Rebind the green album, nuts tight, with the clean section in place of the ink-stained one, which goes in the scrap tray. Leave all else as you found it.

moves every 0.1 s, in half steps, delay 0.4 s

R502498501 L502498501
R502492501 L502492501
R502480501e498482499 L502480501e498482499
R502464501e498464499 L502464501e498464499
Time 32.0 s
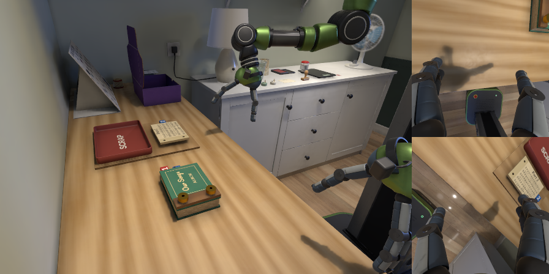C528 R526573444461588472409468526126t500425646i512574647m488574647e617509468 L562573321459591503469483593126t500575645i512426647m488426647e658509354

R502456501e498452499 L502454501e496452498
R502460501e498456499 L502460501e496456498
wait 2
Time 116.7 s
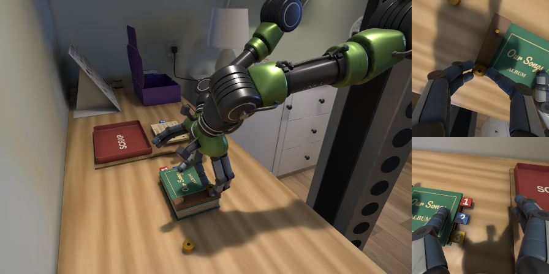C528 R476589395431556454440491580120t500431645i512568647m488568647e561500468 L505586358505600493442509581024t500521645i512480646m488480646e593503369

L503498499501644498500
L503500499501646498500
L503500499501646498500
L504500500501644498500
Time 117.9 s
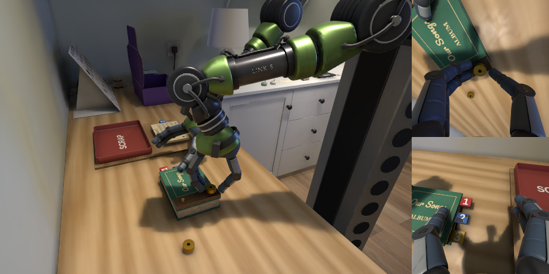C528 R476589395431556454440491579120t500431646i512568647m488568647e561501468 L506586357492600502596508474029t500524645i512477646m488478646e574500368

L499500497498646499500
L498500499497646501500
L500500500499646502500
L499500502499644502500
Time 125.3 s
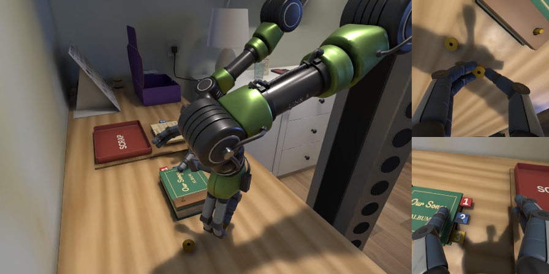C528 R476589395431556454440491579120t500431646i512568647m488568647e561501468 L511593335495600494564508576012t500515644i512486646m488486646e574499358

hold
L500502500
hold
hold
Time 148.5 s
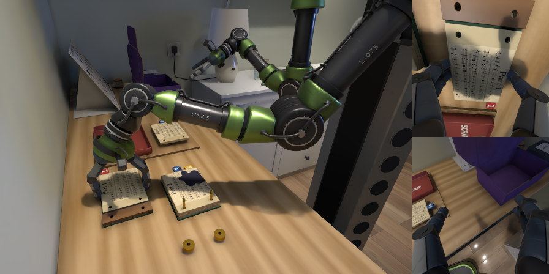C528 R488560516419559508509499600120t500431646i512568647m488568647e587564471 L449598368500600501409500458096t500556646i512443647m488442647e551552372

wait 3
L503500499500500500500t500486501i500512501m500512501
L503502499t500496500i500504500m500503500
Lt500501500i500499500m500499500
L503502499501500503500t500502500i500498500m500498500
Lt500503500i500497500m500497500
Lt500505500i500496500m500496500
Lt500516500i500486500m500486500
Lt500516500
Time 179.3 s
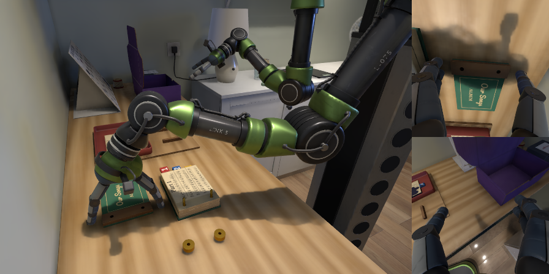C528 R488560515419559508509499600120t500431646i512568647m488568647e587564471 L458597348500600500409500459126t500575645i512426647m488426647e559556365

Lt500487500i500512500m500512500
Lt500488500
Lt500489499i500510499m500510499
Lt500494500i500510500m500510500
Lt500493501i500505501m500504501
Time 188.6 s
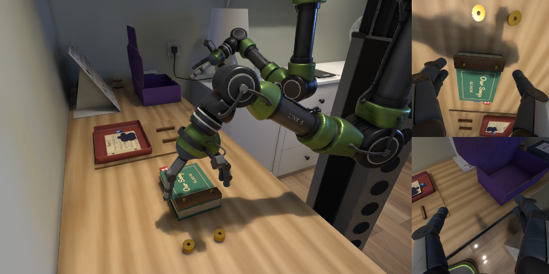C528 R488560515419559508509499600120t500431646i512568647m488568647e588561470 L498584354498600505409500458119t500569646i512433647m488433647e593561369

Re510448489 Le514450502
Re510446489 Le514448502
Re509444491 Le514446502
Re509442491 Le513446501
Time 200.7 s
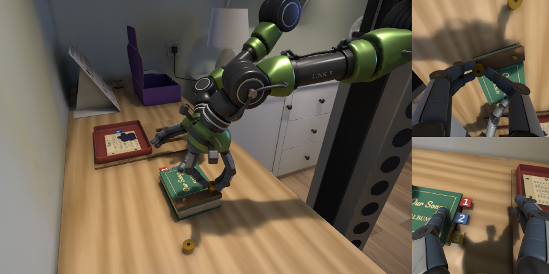C528 R475589395432556452438491578121t500430645i512568647m488568647e559500467 L505584357507600499400507499014t500515644i512483646m488485646e601503370

L500508500
L500508500t500487495i500514495m500511496
Rt500505502
L500506500
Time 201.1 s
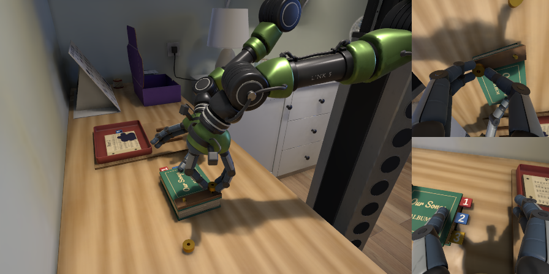C528 R476589395432556452438491578120t500430645i512568647m488568647e559500467 L505585358507600499400507499014t500515644i512483646m488485646e600503370

R503518504
hold
hold
hold
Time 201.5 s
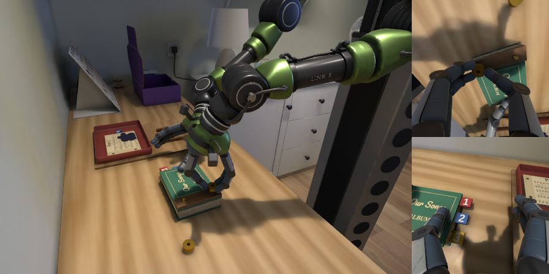C528 R476589395432556453438491578120t500430645i512568647m488568647e559500467 L505586358507600499400507499013t500515644i512483646m488485645e600503370

Rt500506503
hold
Rt500507503
hold
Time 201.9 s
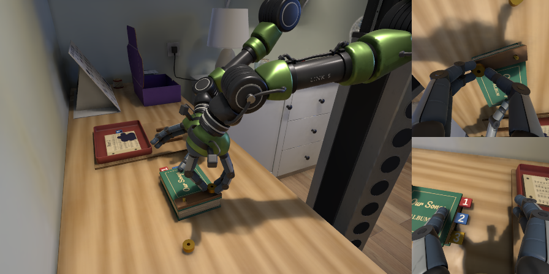C528 R475589395432556452438491578121t500430645i512568647m488568647e559500467 L505587358507600500400507499013t500516644i512484646m488486645e600503370

Rt500507502 L501500498500508500500
L502500501500522500500
Rt500507502 L502500501501548498500
L502500501501578498500
Rt500508502 L504500502501604498500m500508497
L504500502502624501500
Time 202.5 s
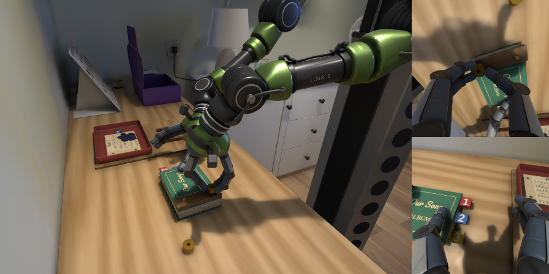C528 R475589395433556452437491578121t500430646i512568647m488568647e559500467 L505587358507600499400507500013t500516644i512484646m488486645e600503370

Rt500508501 L504500502502638501500
L504500502502644501500
L504500502502646501500
L504500500502646501500
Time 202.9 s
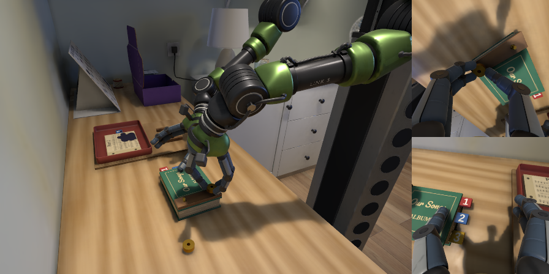C528 R475589395433556452437491578120t500430646i512568647m488568647e559500467 L505587358508600497407508535013t500516645i512485646m488486645e598503370

Rt500508503 L504500500503646499500
L504500500503648499500
L504500500501648498500
L505500498501646498500
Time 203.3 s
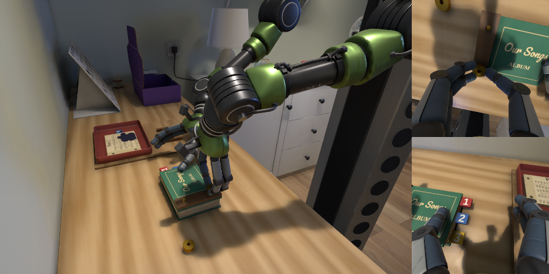C528 R475589395433556452438491578120t500431645i512568647m488568647e559500467 L506587358503600492457508590013t500516645i512485646m488486645e591503368

L504500497499644497500
L504500497500644496500
L504500497499644497500
Rt500508503 L501500498499646497500
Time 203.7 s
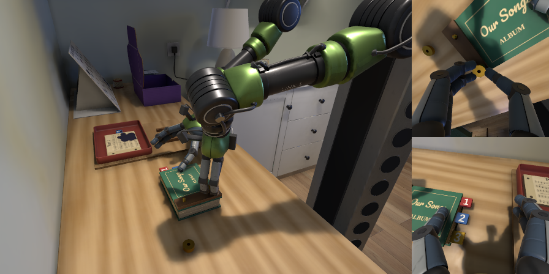C528 R476589395433556452438491578120t500431645i512568647m488568647e559500467 L506587358496600493537508592013t500516644i512484646m488486645e581502366

L501500498499646497500t500489496i500512495m500506498
L501500498499646497500t500487495i500513494m500508497
L499500497499644497500i500514494
L499500497500644500500t500486495m500509497
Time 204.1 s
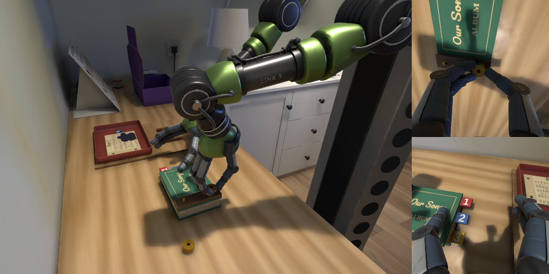C528 R475589395433556452437491578120t500431645i512568647m488568647e559500467 L507587357492600497593508536013t500515644i512484646m488486645e574500366

L498500499500646500500
L498500499500646500500
R503516504511502505500 L497500501499646502500
L497500501499646502500
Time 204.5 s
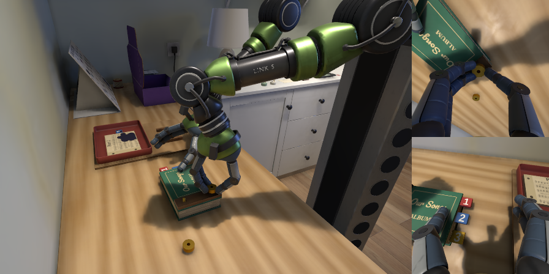C528 R476589395433556452437491577120t500431646i512568647m488568647e559500467 L506587357493600504590508457013t500515644i512484646m488485646e575500368

L499500502499646502500
L498500504499646502500
L498500504499644502500
L500500504501640503500
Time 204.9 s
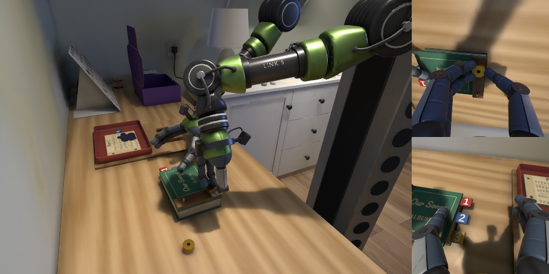C528 R475589395433556452437491577120t500431646i512568647m488568647e559500467 L506587357498600508531508405013t500515645i512484646m488485646e583502370

Rt500508502 L500500504501632503500
L501500503500612504500
L499500502500590504500
L499500502500558504500
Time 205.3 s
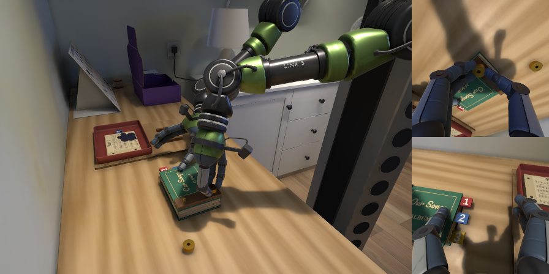C528 R475589395433556452437491577120t500431646i512568647m488568647e559500467 L505587357505600507452508413013t500515645i512485645m488485646e593503370

hold
L500500500
hold
hold
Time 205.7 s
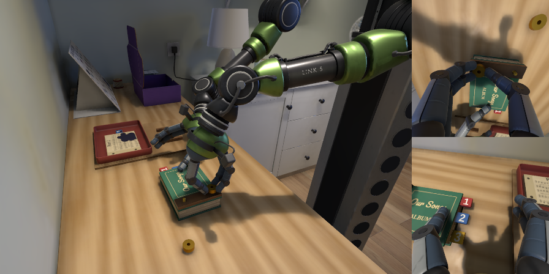C528 R476589395433556452437491577119t500431646i512568647m488568647e559500467 L505587357508600502408508462013t500515645i512485645m488486646e599503370

hold
Rt500507502 L500498500502494501500t500491497i500507498m500506498
L503494499503482499500t500499500i500501500m500501500
L503494499503452499500t500501500i500499500m500499500
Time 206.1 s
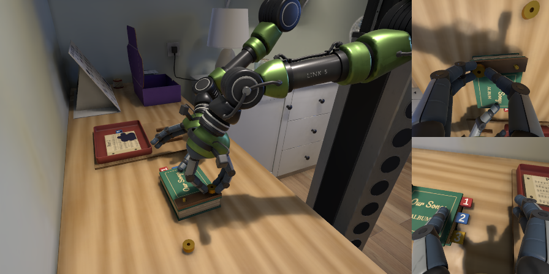C528 R476589395433556452438491578119t500431646i512568647m488568647e559500467 L505587357507600500404507474013t500515645i512485645m488485646e599503370

L504494497502420501500t500502500i500497500m500497500
L503496499502390501500t500503500i500496500m500496500
L501496498501372503500t500505499i500494500m500494500
L499498497499360502500t500505499
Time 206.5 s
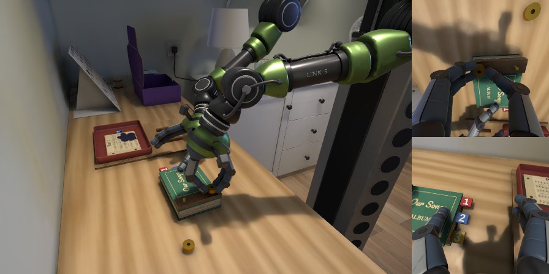C528 R476589395433556452438491578120t500431645i512568647m488568647e559500467 L505587357507600501405507470015t500517645i512485646m488485646e599503370

L501498498497354501500t500504499i500496501m500496500
L499498497497352501500t500502500
L501498498498352499500i500498501
L503500499498352499500
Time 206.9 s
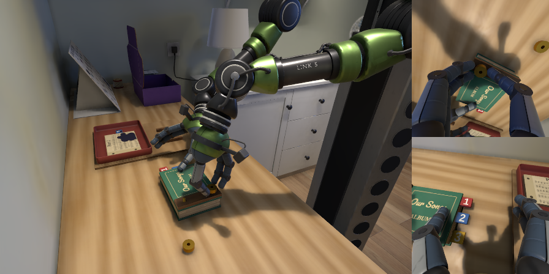C528 R476589395433556452438491578119t500431645i512568647m488568647e559500467 L506586357505600507438509422024t500522645i512481646m488480646e597503370

L502500501501352498500
L504500502501354498500
L504498502501354498500
Rt500506502 L504498502501354498500
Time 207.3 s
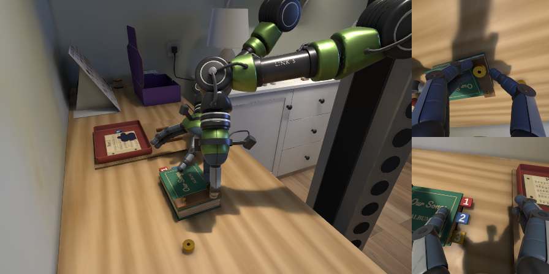C528 R476589395433556452438491578119t500431645i512568647m488568647e559500467 L506586357498600508516508402030t500525645i512478646m488478646e587503370

L502498501501354498500
L501500503501354498500
L501498503501352498500
L501500503501352498500
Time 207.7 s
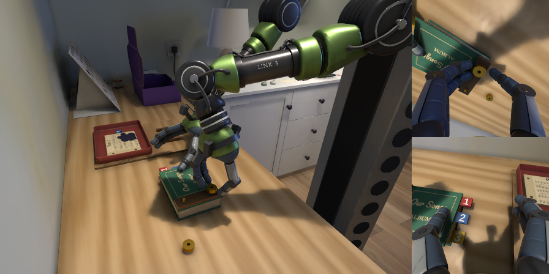C528 R475589395433556452437491578119t500431645i512568647m488568647e559500467 L507586357493600505583508445030t500525645i512478647m488477646e578501369

L501500503501352498500
L500500504501354498500
L498498504503354499500
L498498504502352501500
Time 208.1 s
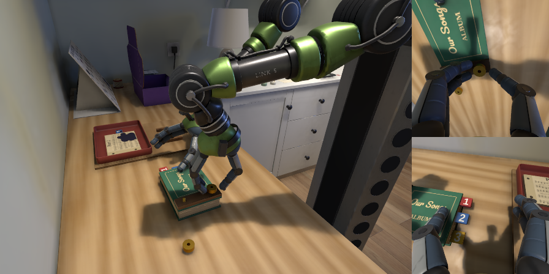C528 R475589395433556452438491578120t500431645i512568647m488568647e559500467 L506586358492600498597508525030t500525645i512478647m488477646e574500367

L499500502502352501500
L499500502502352501500
L498500499502352501500
L498498499502354501500
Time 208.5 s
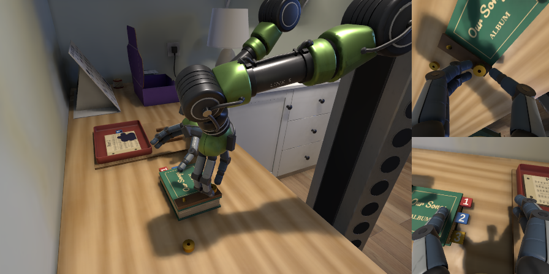C528 R475589395433556452438491578120t500431645i512568647m488568647e559500467 L506586358496600493547508588030t500525645i512478647m488477646e578501365

L498498499502354501500
L498500499501358503500
L498500499499364502500
L496502498499376502500
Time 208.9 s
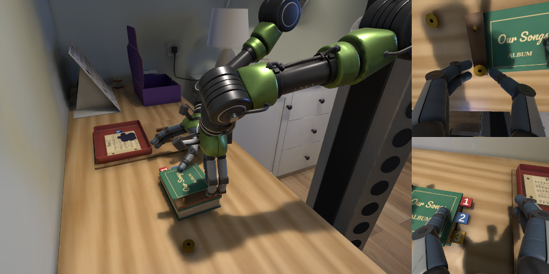C528 R475589395432556452438491578120t500431645i512568647m488568647e559500467 L506586358503600492466508594030t500525645i512477647m488477646e588503367

L496502500501396503500
L496502500501422503500
L496502500501452503500
L497500501499476502500
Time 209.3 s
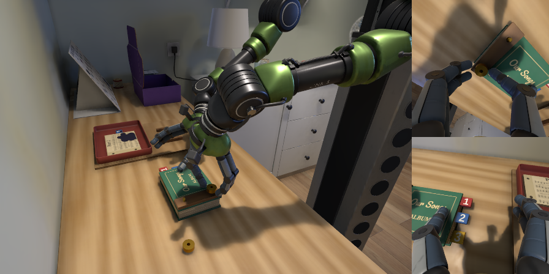C528 R475589395432556452438491578120t500431645i512568647m488568647e559500467 L506586358508600496410509542030t500525645i512477647m488477646e597503370

hold
hold
hold
L500502500i500501500
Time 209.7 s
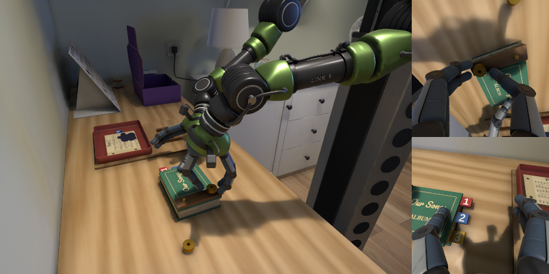C528 R475589395432556452438491578120t500431645i512568647m488568647e559500467 L505586357507600500400507501030t500525645i512477647m488477646e600503370

L500504500500502500500t500492500i500509500m500509500
L500506500500504500500t500489500i500510500m500511500
L500504500500506500500t500494500i500501500m500504500
L500502500501508498500t500496499i500504499m500503499
L500502500501520498500t500490495i500510496m500508496
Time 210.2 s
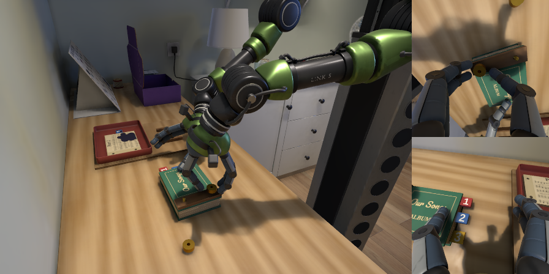C528 R475589395432556452438491578120t500431645i512568647m488568647e559500467 L505586358507600500400507499030t500524645i512478647m488477646e600503370

L500502500500536500500t500483492i500515494m500514494
L502500501500566500500
L501500503500590500500t500484493i500514495
L503500504500614500500i500512496m500512496
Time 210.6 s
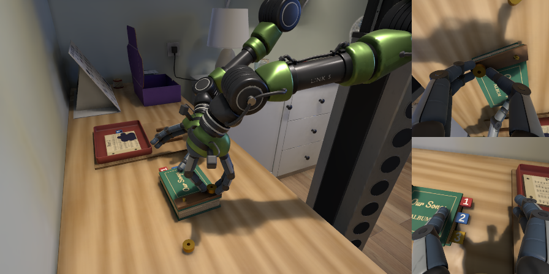C528 R475589395432556452438491578120t500431645i512568647m488568647e559500467 L505587358507600500400507502017t500518645i512483647m488484646e600503370

L503500504502630501500
L503500504502640501500
L504500502503644499500
L504498502503644499500
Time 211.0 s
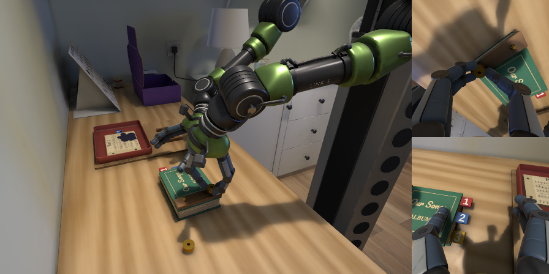C528 R475589395432556452438491578120t500431645i512568647m488568647e559500467 L505587358507600497408508538012t500516644i512486646m488486645e598503370

L504498502503644499500
L504500500503644499500
L504500500501646498500
L505500498501646498500
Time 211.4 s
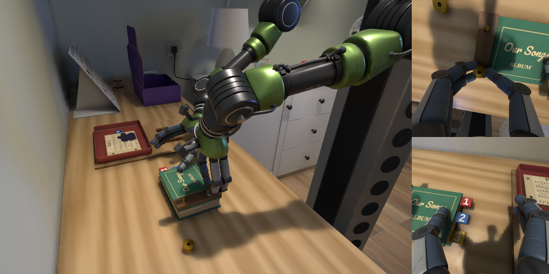C528 R475589395432556452438491578120t500431645i512568647m488568647e559500467 L506587358503600492460508591012t500516644i512486646m488487645e591503368

Rt500506503 L505498498499644497500
L504498497499644497500
L504500497499644497500
Rt500506502 L504500497501644498500i500513495m500511496
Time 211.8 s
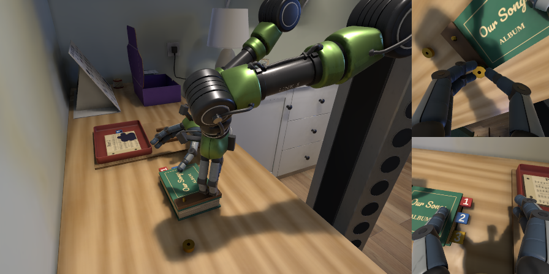C528 R475589395432556452438491578120t500431645i512568647m488568647e559500467 L506587358496600493539508592012t500516644i512486646m488487645e581502366

L502500496501644498500
L502500496501644498500
Rt500506501 L502500496499644497500
L500500496498644499500
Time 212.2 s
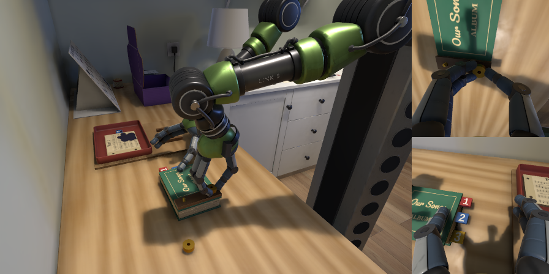C528 R475589395433556452438491578120t500431646i512568647m488568647e559500467 L506587358492600497594508534012t500515644i512486646m488487645e574500366

L499500497498644499500
Rt500506501 L499500497498644499500
L499500497498644499500
L498500499498644499500
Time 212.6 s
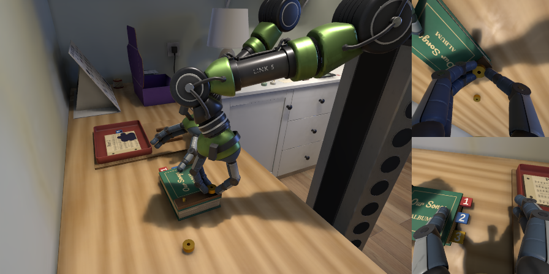C528 R475589395433556452438491578119t500431646i512568647m488568647e559500467 L506587357493600504589508456012t500515644i512486646m488486646e574500368

L498500499497644501500
L498500499499644502500
L497500501499644502500
L499500502499640502500
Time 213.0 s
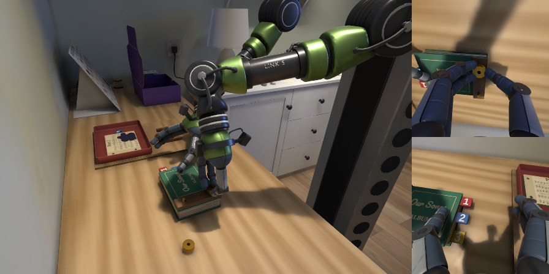C528 R475589395432556452438491578119t500431645i512568647m488568647e559500467 L506587357498600508529508405012t500515644i512486646m488486646e582502370

Rt500506502 L499500502499634502500
R505518504 L499500502499622502500
L499500502501600503500
L500498500501574503500
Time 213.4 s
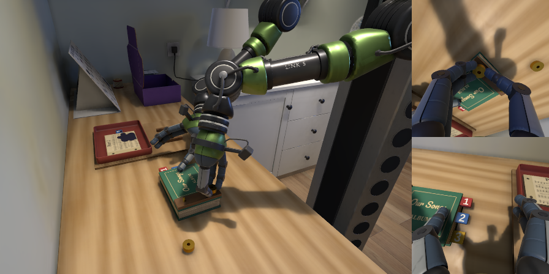C528 R475589395432556452438491578119t500431645i512568647m488568647e559500467 L505587357505600507451508413012t500515644i512486646m488486646e592503370

Rt500506503 L500498500501542503500
L500500500501520503500
hold
Rt500506502 Lt500486494i500514494
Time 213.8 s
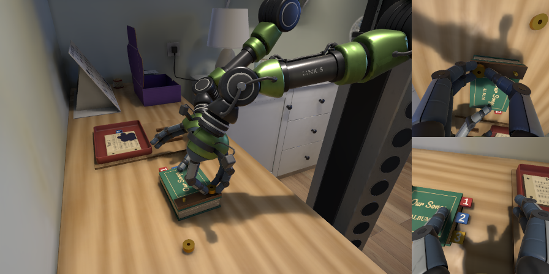C528 R475589395432556452438491578120t500431645i512568647m488568647e559500467 L505587357508600502408508462012t500515644i512486646m488487646e598503370

hold
Lt500488495i500512495m500510496
L500498500503494499500t500495498i500505498m500504498
L501496498503486499500t500501500i500499500m500499500
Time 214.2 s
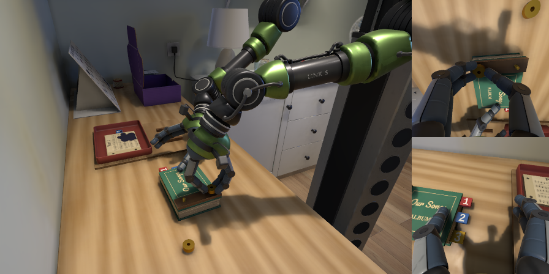C528 R475589395432556452438491578120t500431646i512568647m488568647e559500467 L505587357507600501403507475012t500515644i512486646m488486646e599503370

L501494498503458499500t500502500i500498500m500498500
L501494498501426498500t500502500i500497500m500497500
Rt500505501 L501496498501396498500t500503500i500496500m500496500
L501498498500374500500t500505500i500493500m500494500
L502498496499362502500t500506501
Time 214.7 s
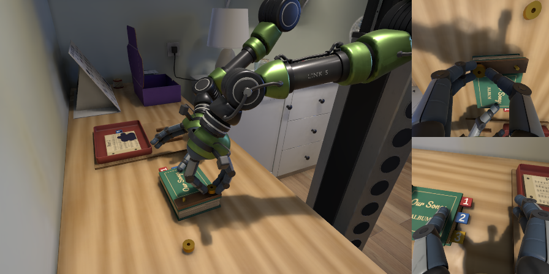C528 R475589395432556452438491578119t500431646i512568647m488568647e559500467 L505587357507600502404507471015t500517644i512485646m488485646e600503370

L502498496497354501500t500504501
L499498497497352501500t500501501
L501500498498352499500
L503500499498352499500
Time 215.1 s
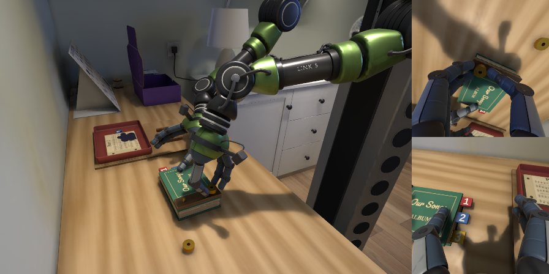C528 R475589395432556452438491578119t500431646i512568647m488568647e559500467 L506587357506600506435509424024t500522644i512480646m488480646e597503370

L504500500500352500500m500499500
L504498502501354498500
Rt500505502 L504498502501354498500
L501498503501354498500
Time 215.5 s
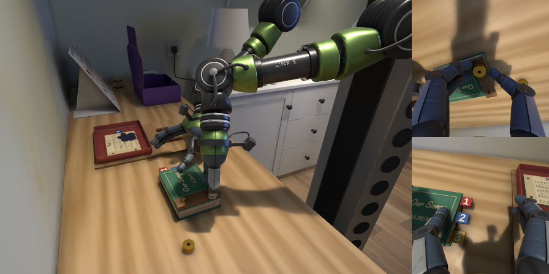C528 R475589395432556452438491578119t500431645i512568647m488568647e559500467 L506587357499600508512508401029t500524645i512477646m488478646e588503370

L504500502501354498500
L503500504501354498500
L501498503501352498500
L501498503501352498500
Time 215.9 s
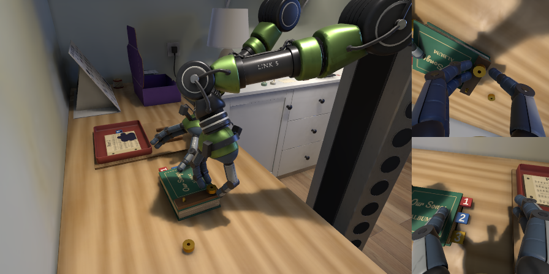C528 R475589395432556452438491578120t500431645i512568647m488568647e559500467 L506586357493600505581508442029t500524645i512477646m488477646e578501369

L499498502501352498500
L499500502503354499500
L499500502503354499500
L499500502503352499500
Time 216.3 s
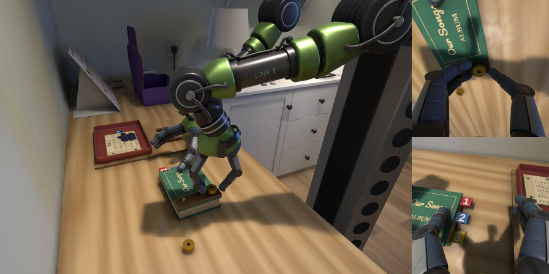C528 R475589395432556452438492578120t500431646i512568647m488568647e559500467 L506586358492600498597508521030t500524645i512477646m488477646e574500367

L499500502503352499500
L499500502502352501500
L497500501502352501500
L498498499500354500500
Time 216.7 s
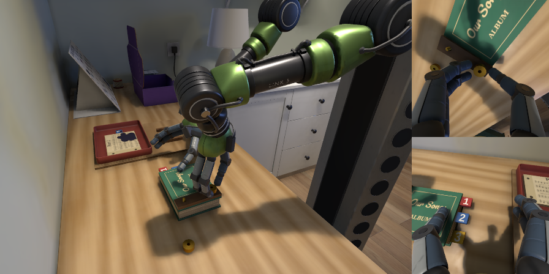C528 R475589395432556452438491578120t500431646i512568647m488568647e559500467 L506586358496600493551508586030t500524645i512477646m488477646e577501365

L498498499500354500500
L498498499499356502500
L498500499501360503500
L496500498500370504500
